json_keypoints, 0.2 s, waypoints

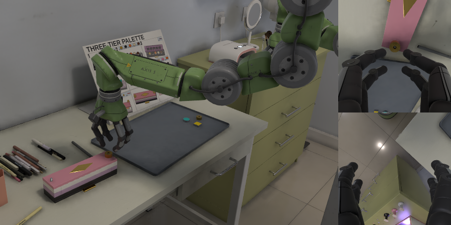R 436 -259 203, 0 0 -100, 60 80 0, 126, tips 18 -74 147, 18 74 147, -18 74 147, -18 -74 147. L 458 448 92, 3 -6 -100, 92 38 0, 29, tips 18 22 147, 18 -23 146, -18 -22 146, -18 22 146. Base. Camera -418 964 695, 69 -57 -44, -61 -79 6
{"right": {"points": [436.4, -259.0, 323.3, 392.4, -317.1, 203.2, 480.2, -200.4, 203.4], "thumb": [18.4, -73.8, 146.7], "index": [18.4, 73.7, 146.7], "middle": [-18.4, 73.7, 146.7], "ring": [-18.4, -73.7, 146.7]}, "left": {"points": [453.9, 456.2, 211.6, 480.2, 457.8, 92.0, 435.0, 439.0, 91.8], "thumb": [18.2, 22.1, 146.8], "index": [18.4, -22.8, 146.4], "middle": [-18.4, -21.7, 146.5], "ring": [-18.4, 22.2, 146.2]}, "base": [0.0, 0.0, 0.000]}

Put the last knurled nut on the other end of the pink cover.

{"right": {"points": [436.1, -259.5, 323.2, 392.2, -317.4, 203.0, 480.1, -200.7, 203.5]}, "left": {"points": [464.3, 420.6, 228.9, 489.3, 425.1, 109.2, 447.0, 401.3, 109.3], "thumb": [18.1, 22.0, 146.8], "index": [18.4, -22.9, 146.6], "middle": [-18.4, -22.0, 146.6], "ring": [-18.4, 21.8, 146.2]}, "base": [-0.2, 0.0, 0.000]}
